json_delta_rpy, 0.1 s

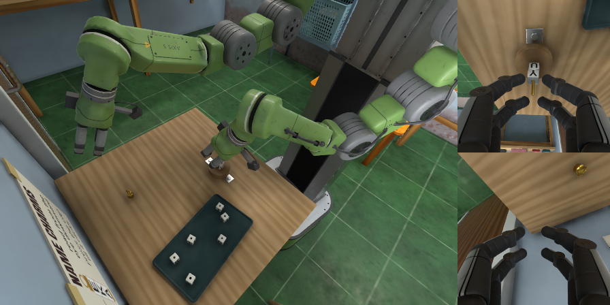R 760 -187 130, 40 -14 -91, 34 94 0, 22, tips 18 -19 147, 18 19 147, -18 19 147, -18 -19 147. L 485 -40 62, 4 -42 -91, 99 14 -2, 23, tips 18 19 146, 18 -20 146, -18 -14 144, -18 14 144. Base. Camera 735 281 571, -43 -47 -77, -81 58 9

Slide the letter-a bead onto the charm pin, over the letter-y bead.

{"left": {"position": {"x": 0.0, "y": -0.2, "z": 1.7}, "grip": 0.19}}
